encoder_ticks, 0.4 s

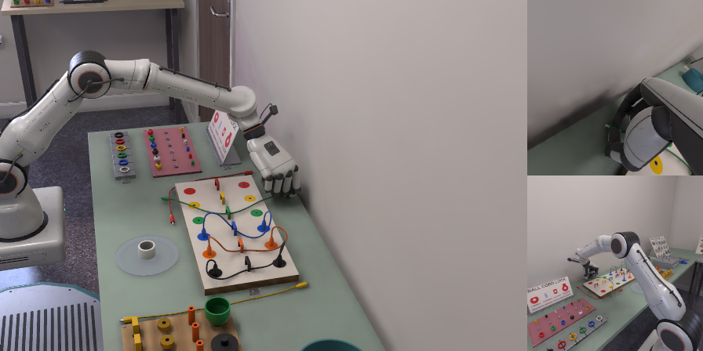R joints 2 38 74 -56 61 66, 799 -117 4, 6 3 -100, 46 -89 0, 0, tips 24 53 155, 27 80 157, 9 64 89, -14 61 80, -31 60 72. Torso joints 333. Base. Camera 301 -1518 1002, 26 81 -53, 96 -28 4
2065,2475,2894,1414,2745,2804,0,24,53,155,27,80,157,9,64,89,-14,61,80,-31,60,72,333,0,0,2048

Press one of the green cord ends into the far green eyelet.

2065,2477,2891,1414,2746,2803,9,24,43,155,25,90,157,9,63,96,-14,58,84,-31,60,76,333,0,0,2048
